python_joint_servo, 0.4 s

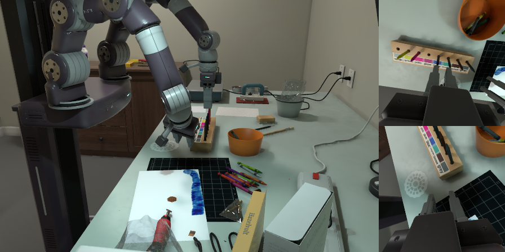R joints 16 19 49 87 52 50 -131, 402 -145 71, 0 63 -77, 95 -24 -20, 33. L joints -21 27 18 89 0 45 21, 461 33 140, 0 0 -100, 1 -100 0, 16. Torso joints 630. Base. Camera 539 -1031 442, -13 93 -34, 99 13 -1
right.servo_j([0.278, 0.339, 0.861, 1.527, 0.911, 0.878, -2.294])
right.gripper.move(0.033)
left.servo_j([-0.370, 0.479, 0.314, 1.562, 0.003, 0.780, 0.374])
left.gripper.move(0.016)
torso.move(0.630)
base.move(0.000, 0.000, 0.000)

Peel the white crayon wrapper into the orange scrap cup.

right.servo_j([0.221, 0.376, 0.770, 1.534, 0.858, 0.810, -1.895])
right.gripper.move(0.037)
left.servo_j([-0.312, 0.446, 0.321, 1.595, -0.005, 0.778, 0.322])
